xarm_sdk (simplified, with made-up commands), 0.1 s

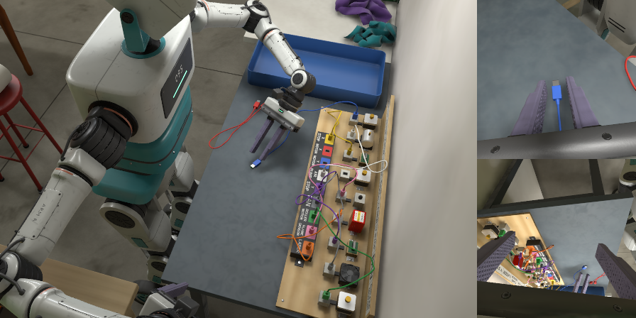R 354 -459 221, 19 54 -82, -94 34 0, 128. L 340 93 51, -36 -61 -71, -87 50 0, 31. Base. Camera 485 -726 1124, -15 58 -80, 97 26 1
right.set_servo_cartesian([354.4, -458.8, 221.1, -180.0, 34.9, -109.8])
right.set_gripper_position(847)
left.set_servo_cartesian([340.2, 93.5, 50.7, 179.8, -45.1, -119.9])
left.set_gripper_position(205)
base.move(0.0, 0.0, 0.0)

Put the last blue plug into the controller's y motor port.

right.set_gripper_position(850)
left.set_servo_cartesian([340.5, 92.5, 42.8, 179.7, -45.0, -119.8])
